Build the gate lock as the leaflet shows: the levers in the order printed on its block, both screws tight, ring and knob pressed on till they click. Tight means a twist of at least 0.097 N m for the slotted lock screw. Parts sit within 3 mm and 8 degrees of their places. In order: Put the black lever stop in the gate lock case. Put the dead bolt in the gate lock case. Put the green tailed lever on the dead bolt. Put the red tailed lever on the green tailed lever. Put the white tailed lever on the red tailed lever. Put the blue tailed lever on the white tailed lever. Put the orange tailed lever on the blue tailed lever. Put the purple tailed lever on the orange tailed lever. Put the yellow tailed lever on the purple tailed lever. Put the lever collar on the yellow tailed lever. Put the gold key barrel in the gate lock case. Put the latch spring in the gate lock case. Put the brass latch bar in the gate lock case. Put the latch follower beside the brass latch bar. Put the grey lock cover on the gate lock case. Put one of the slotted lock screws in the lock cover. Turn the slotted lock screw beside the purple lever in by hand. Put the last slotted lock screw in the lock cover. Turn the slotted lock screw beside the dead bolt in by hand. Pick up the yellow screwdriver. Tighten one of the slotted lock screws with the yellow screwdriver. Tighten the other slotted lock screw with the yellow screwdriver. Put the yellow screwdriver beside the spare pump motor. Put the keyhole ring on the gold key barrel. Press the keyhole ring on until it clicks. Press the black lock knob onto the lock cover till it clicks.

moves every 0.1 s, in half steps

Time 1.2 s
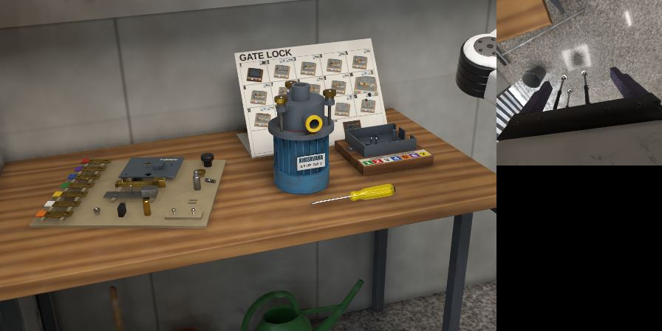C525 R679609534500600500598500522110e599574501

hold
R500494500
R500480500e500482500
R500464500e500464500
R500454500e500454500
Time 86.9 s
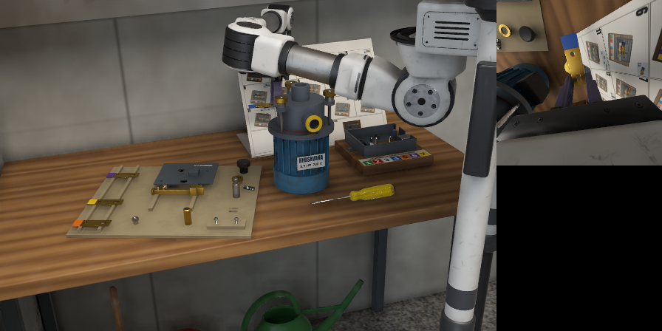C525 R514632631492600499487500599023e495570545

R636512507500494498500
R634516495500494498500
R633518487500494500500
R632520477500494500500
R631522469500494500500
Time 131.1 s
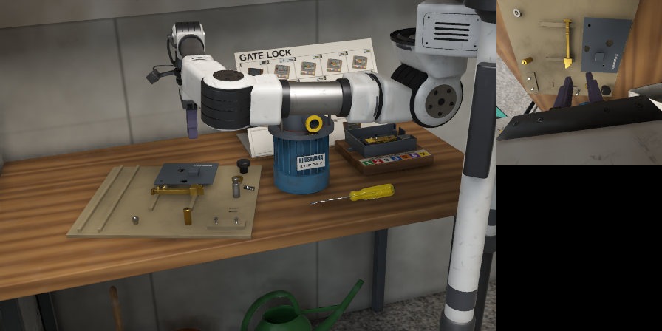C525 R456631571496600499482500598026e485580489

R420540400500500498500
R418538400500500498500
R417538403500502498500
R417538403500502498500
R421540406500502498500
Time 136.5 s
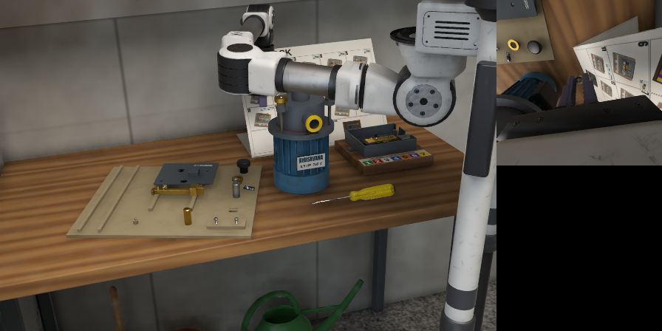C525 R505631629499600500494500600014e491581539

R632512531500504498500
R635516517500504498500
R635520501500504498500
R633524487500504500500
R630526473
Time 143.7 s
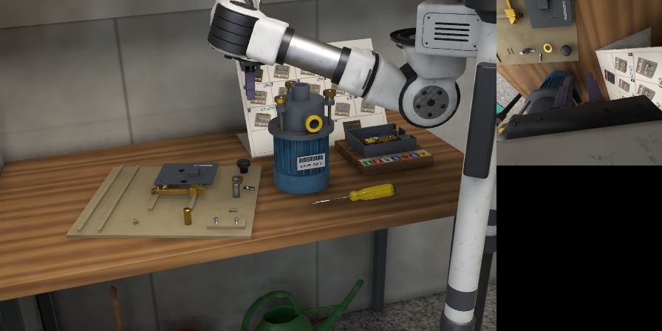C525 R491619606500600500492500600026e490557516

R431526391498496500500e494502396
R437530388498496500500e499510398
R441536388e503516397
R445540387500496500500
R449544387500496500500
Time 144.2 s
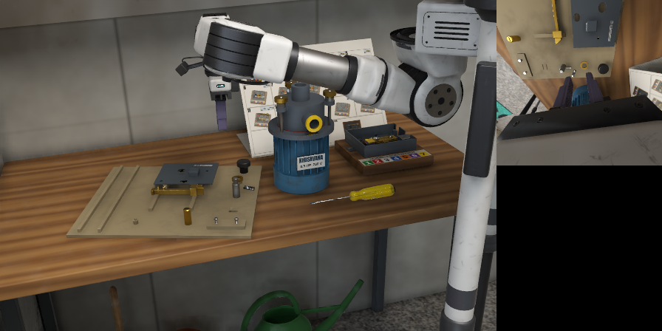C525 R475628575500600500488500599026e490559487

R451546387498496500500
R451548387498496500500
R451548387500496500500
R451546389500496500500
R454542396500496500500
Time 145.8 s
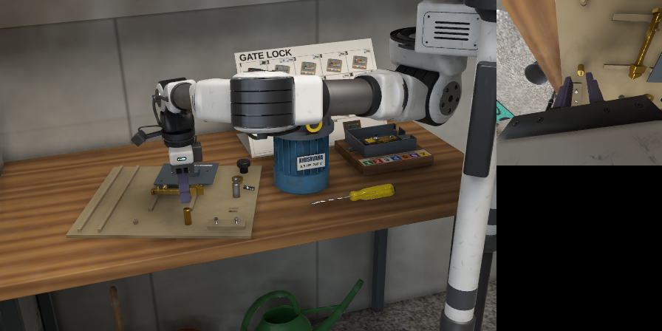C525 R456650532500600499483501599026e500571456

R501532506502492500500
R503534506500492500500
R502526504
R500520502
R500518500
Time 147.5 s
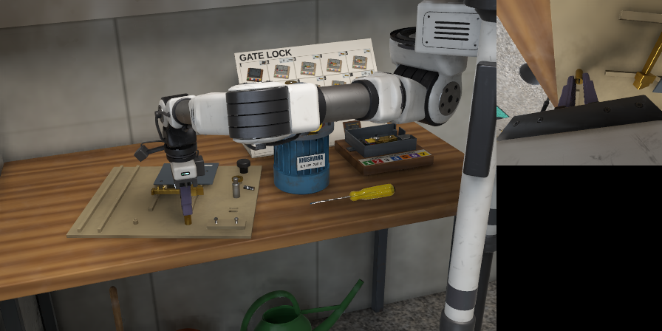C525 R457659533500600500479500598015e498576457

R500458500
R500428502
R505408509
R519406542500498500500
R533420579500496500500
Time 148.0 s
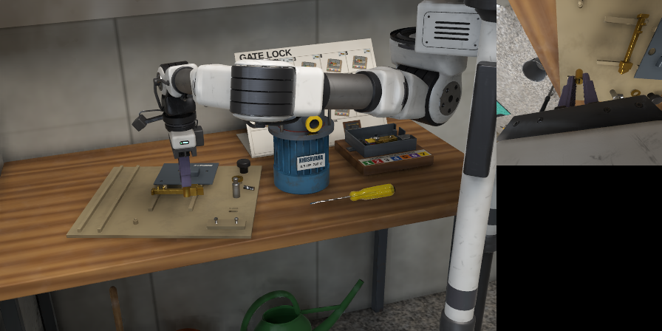C525 R458640537500600500478500598015e499566458

R540442608500494498500
R544458622500494498500
R546466626500494500500
R546468626500494500500
R548466627502494500500
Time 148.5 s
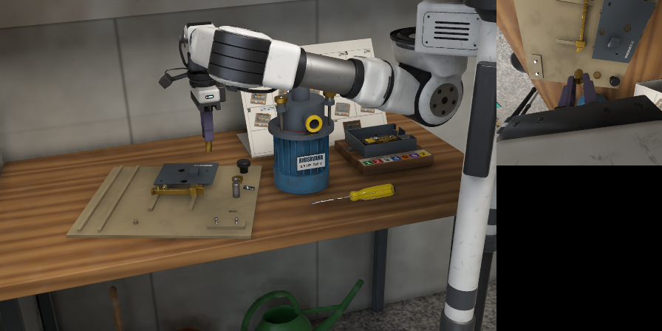C525 R470628569500600499473501596015e491559482

R550466625502494500500
R556466623502494500500
R564468620500494502500e492508608
R575470612500492502500
R584474603502492500500
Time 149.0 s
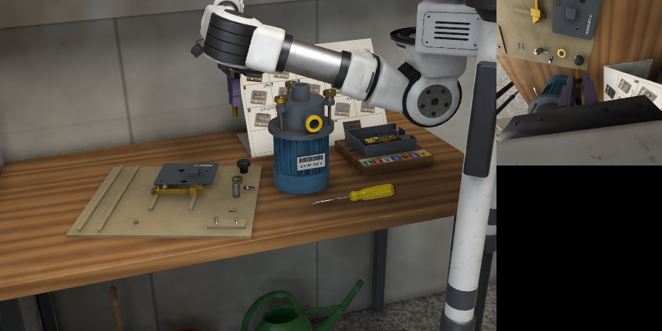C525 R486619601500600499467501594015e489558512

R597476592502494500500
R610482580500494500500
R622490563500494500500e519506578
R630496544500492500500e515516565
R633506523502492498500
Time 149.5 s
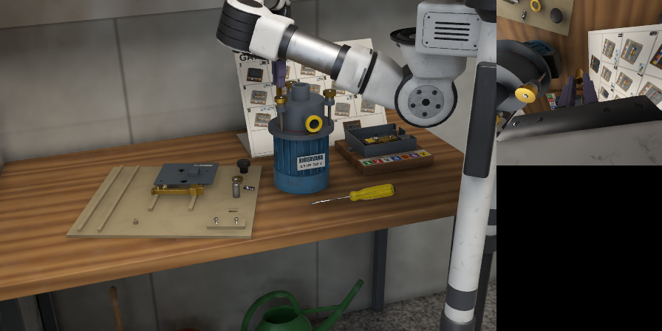C525 R516615621499600499461500592015e494558534

R636514507502494498500
R636522493500494500500
R633530481500494500500
R630538471500494498500
R625544464500494498500
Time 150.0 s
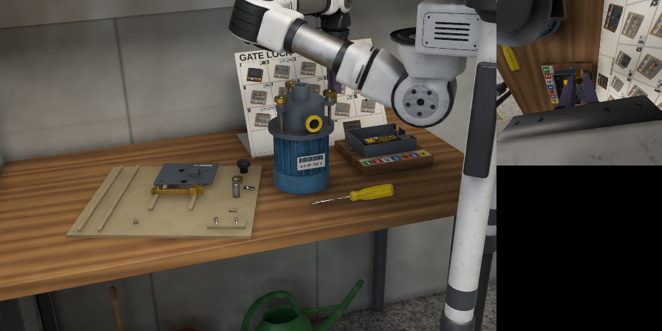C525 R552622618499600500455500589015e500556546

R622550460500494498500
R616556461500494498500
R603558464
R583556471500496500500
R550550482
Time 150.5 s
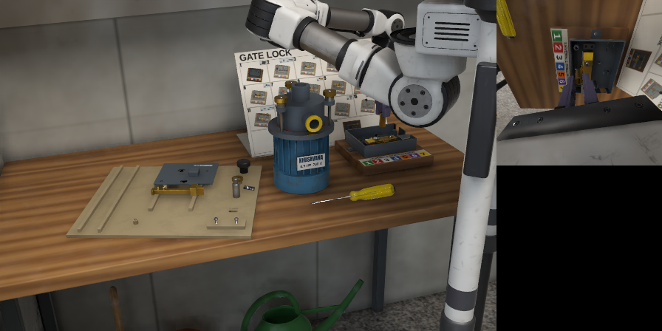C525 R581637609499600500451500587015e508559560

R519544494
R502526498500500498500
hold
R500500500
hold
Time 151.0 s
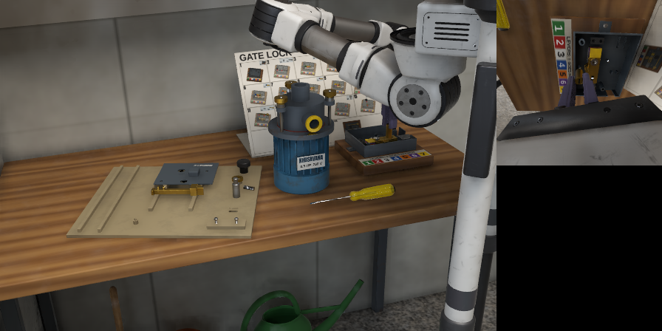C525 R583643608500600500451500587015e509561562

hold
hold
hold
R500502502500498500500
R500506504498494500500
R500508502498492500500
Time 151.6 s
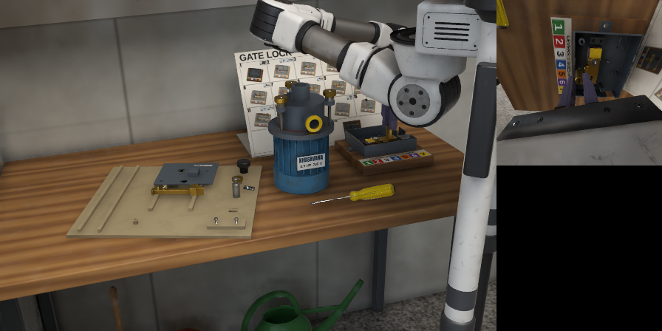C525 R583644609500600499448501586015e509562563

R500510500
R500510500
R500510500
R500512500
R500512500
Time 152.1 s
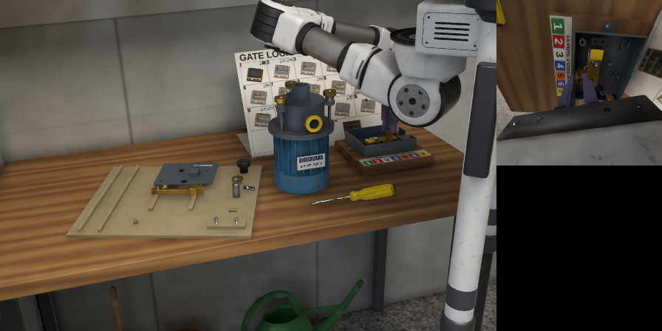C525 R583647609500600499447501585015e510563564

R500512500
R500510500
R500510500
R500510500
R500512500
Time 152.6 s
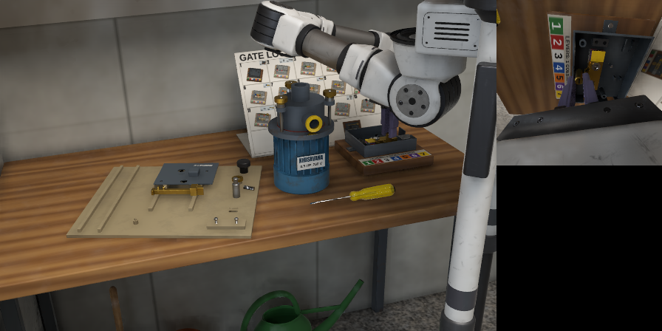C525 R583650609500600499447501585015e510565564

R500512500
R500510500
R500510500
R500508500
hold
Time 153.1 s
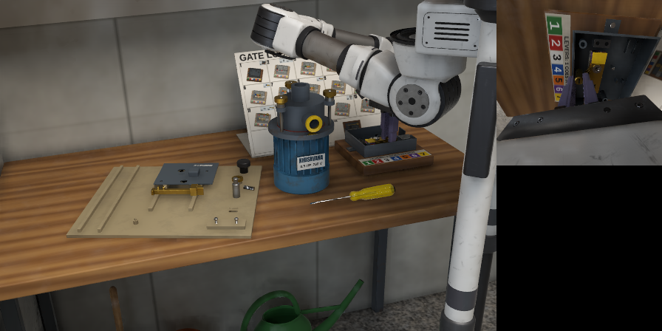C525 R583652609500600499447501585015e510566565

hold
R500500500
hold
R500500500500500500510
R500500500500500500506
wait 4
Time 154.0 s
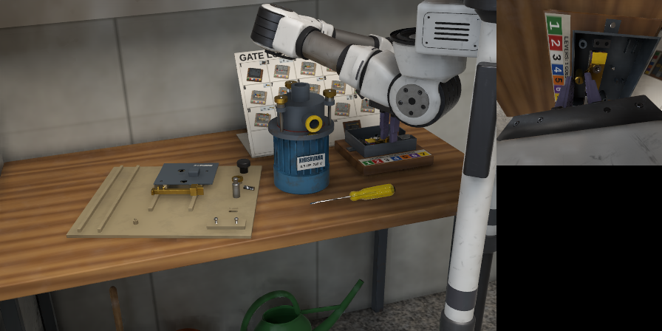C525 R583652609500600499447501585021e510566565

hold
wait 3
R500476500
R496452500500500500503
R475432509500496502500
R446424518500490500500
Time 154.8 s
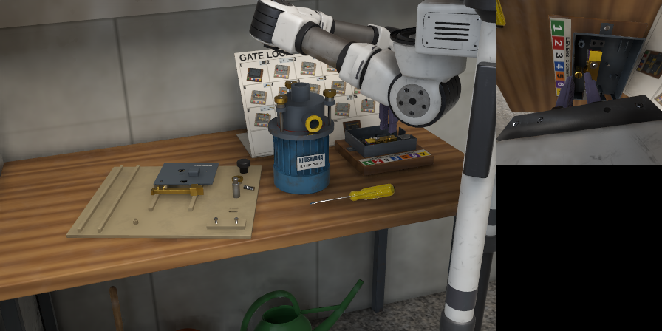C525 R581643609499600499446500584021e509562562

R417426529500484500500
R397434536500480500500e463484442
R388442539500480500500e460514448
R383446537500480500500e465518454
R379452532500478502500
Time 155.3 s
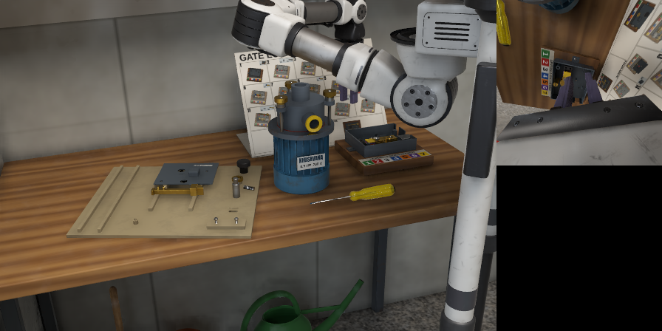C525 R554626618500600499433501574024e499560548

R378456526500478502500
R375464516500478500500
R372470506500478500500
R369478495500478502500
R371486482500478502500
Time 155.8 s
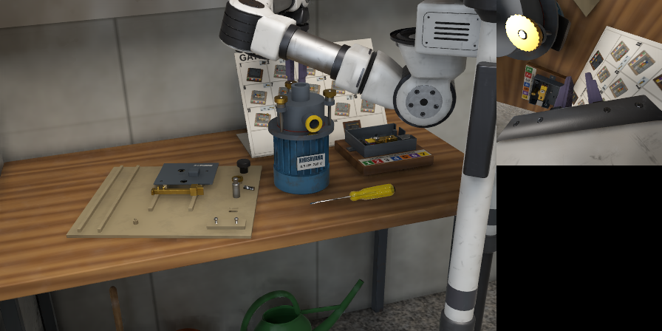C525 R520617621500600499419501559024e494558535

R374496468500478502500
R376504453500480502500
R383512441500480500500
R390522430500478500500
R400530419500478500500
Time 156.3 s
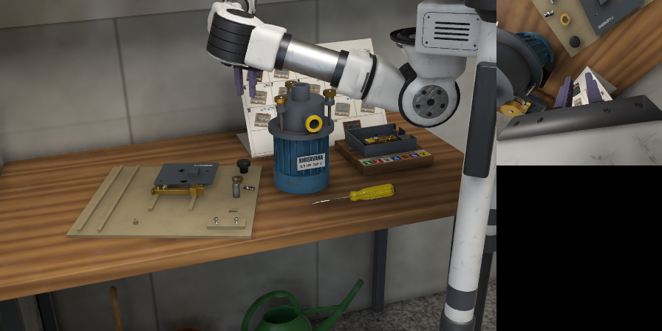C525 R488618607500600500409501541024e489561518

R412536411500480502500
R421544404500480502500
R430552399500480500500
R438556396500480500500
R446560395500480500500
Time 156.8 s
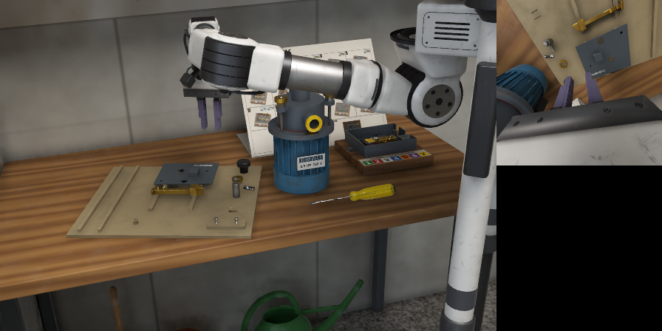C525 R468631581500600500403500523024e487566494

R452562397500482500500
R457566400500482500500
R465572423500486500500
R478574450500492500500
R489564477498496500500
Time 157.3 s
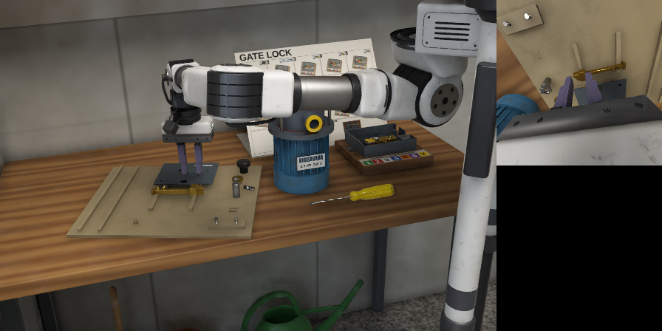C525 R458649559500600501400500510024e489575476

R497550492
R500528500
hold
hold
hold
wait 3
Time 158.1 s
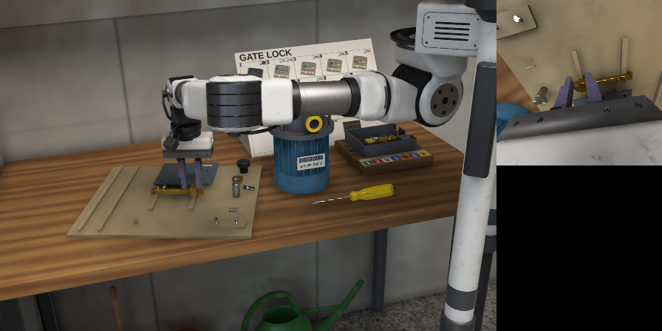C525 R458656558500600500400500509024e489578476

R500520500
R502538500
R502540500
R500530500
R500524500
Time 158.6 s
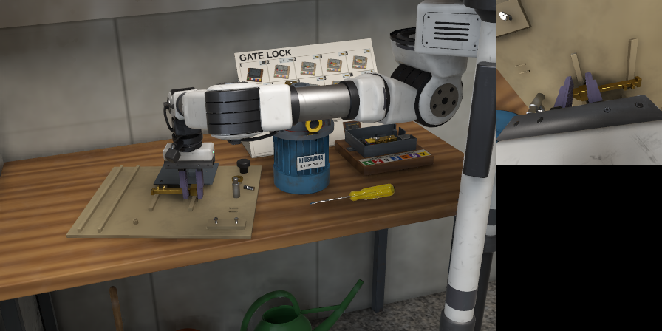C525 R458664558500600500400500509024e488581477

R500518500
R500512500
hold
hold
R500500500502500500476
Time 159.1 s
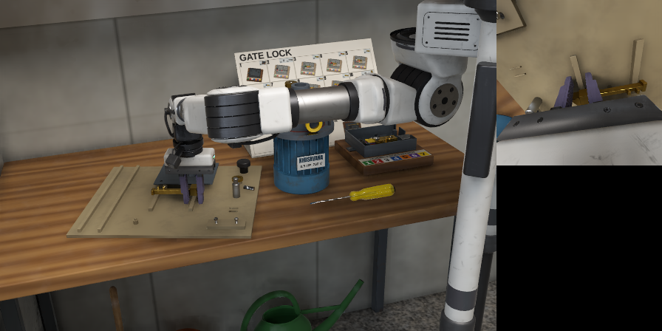C525 R458666558500600500400500509024e488583477

hold
R500500500500500500500
hold
hold
hold
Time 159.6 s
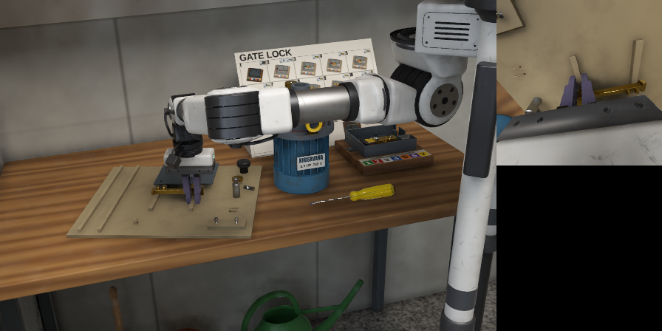C525 R458666558500600500400500509010e488583477

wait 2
R496500502
R491500505
R481500510
R475500513
R469500513
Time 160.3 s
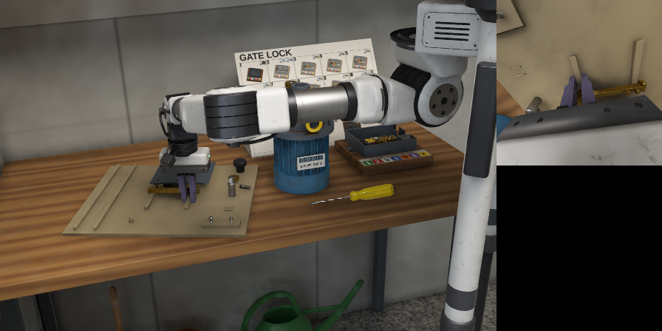C525 R454666560501600500400501510010e488584479

R468498516
R466498516
R468498518
R468498516
R468498516
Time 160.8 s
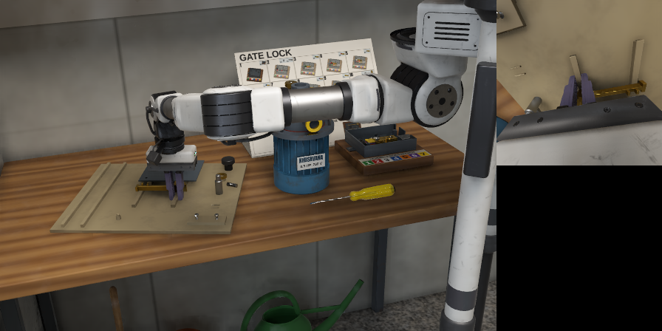C525 R446666564501600500400501510010e486585486

R468498516
R468498518
R470498517
R470498517
R470498515
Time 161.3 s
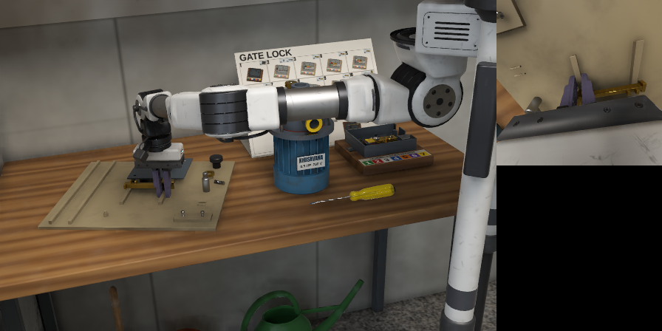C525 R438666568501600500400501510010e485587493

R470498515
R475498513
R481498510
hold
R496498502500498502500
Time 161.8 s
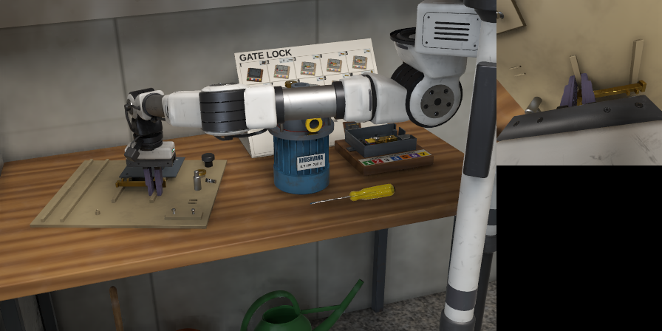C525 R433666571501600500400501510010e484588499

hold
hold
R498498500500498502512
hold
hold
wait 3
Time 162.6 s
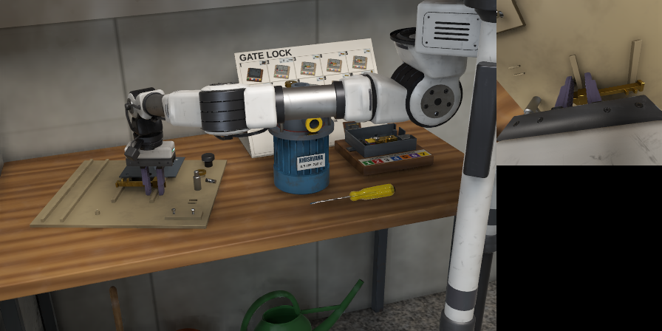C525 R433666571500600500400500509022e484588499

hold
hold
R502478500
R502456500
R500438500
R502436502500506500492
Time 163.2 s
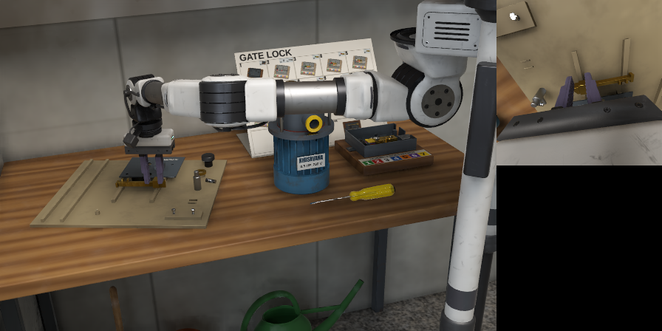C525 R433656571499600500400499509022e484583498

R517446506500530498500
R534466512500556498500
R546484517500576500500
R555494520500588500500
R557500520498594500500
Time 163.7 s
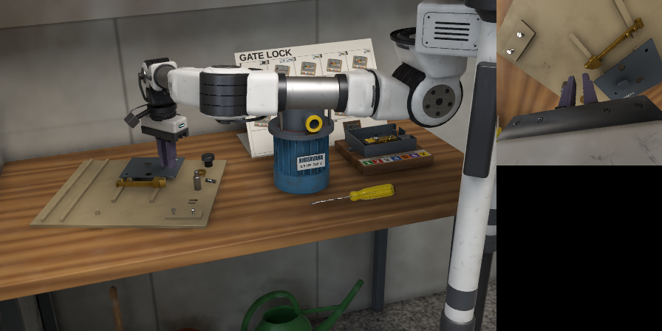C525 R444650575500600500425500566014e485579495

R557500520498594500500
R555500520500594500500
R555498520500592500500
R555500520500592500500
R555500520500590500500
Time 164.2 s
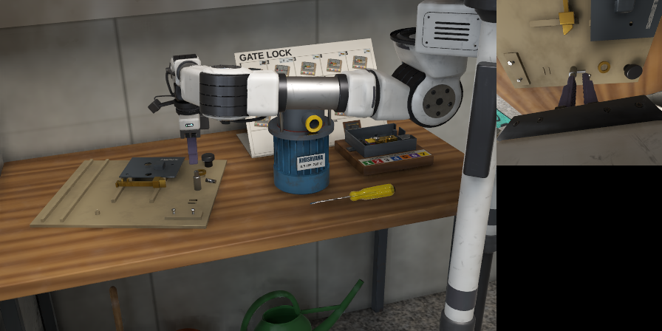C525 R459649580500600500501500600014e485579495

R548500519498582498500
R540502516498568498500
R527510511500544500500
R515516504500524500500
R506512501
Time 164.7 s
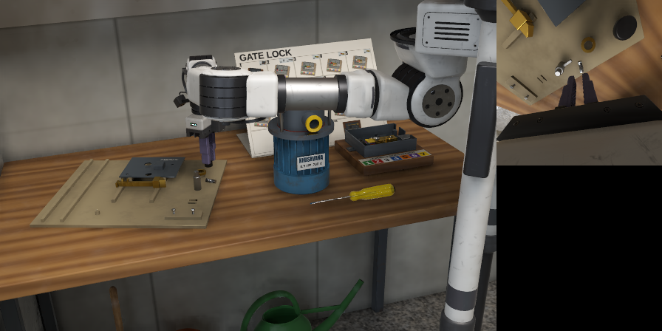C525 R466652583500600500545500589014e484580496

hold
R500502500
hold
hold
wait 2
R500518502
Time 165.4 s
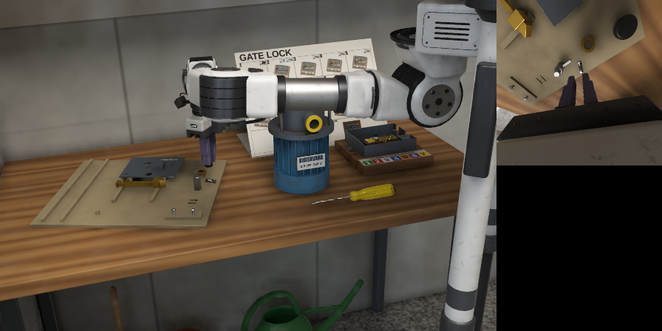C525 R466652583500600500545500589014e484580496

R498536504
R498546504500502500500
R500546504
R500538502
R500526502
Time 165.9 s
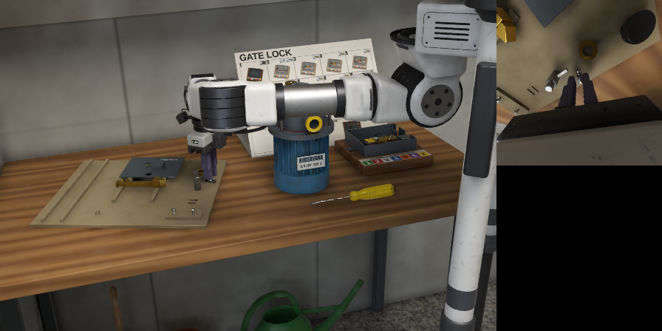C525 R466663584500600499546500589014e484586498

R500520500
R500516500
R500510500
hold
hold
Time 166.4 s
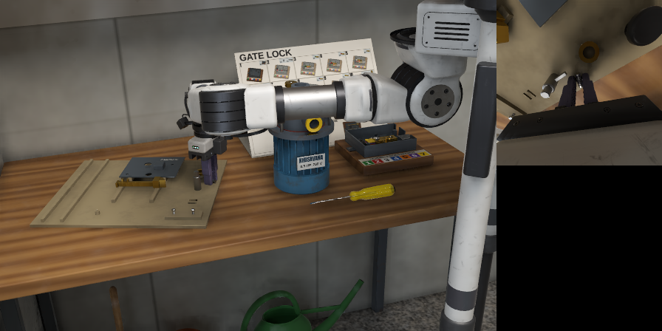C525 R466666584500600500546500589014e484588498

R500498500502500500486
hold
R500500500500500500500
hold
hold
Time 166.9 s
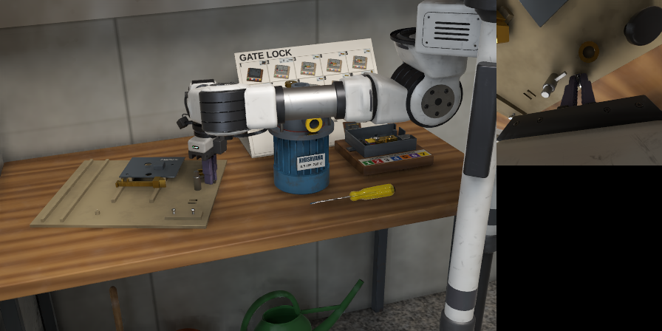C525 R466666584500600500546500589009e484588498

hold
R500484500
R500464500
R498436500
R500416502
